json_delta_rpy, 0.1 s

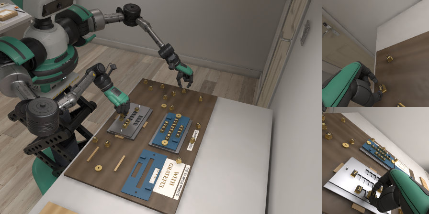R 402 -18 66, 0 0 -100, 100 -6 0, 3, tips 15 33 124, 16 58 126, 6 45 63, -10 42 56, -22 42 51. L 597 312 55, 0 1 -100, -91 -42 0, 10, tips 15 -29 124, 15 -65 126, 7 -43 74, -10 -40 66, -21 -39 60. Base. Camera 859 -797 832, -26 73 -63, 93 36 3

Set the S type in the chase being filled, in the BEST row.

{"right": {"position": {"x": 0.4, "y": 0.0, "z": -1.7}, "grip": 0.00}, "left": {"position": {"x": 0.6, "y": 0.1, "z": -1.9}}}
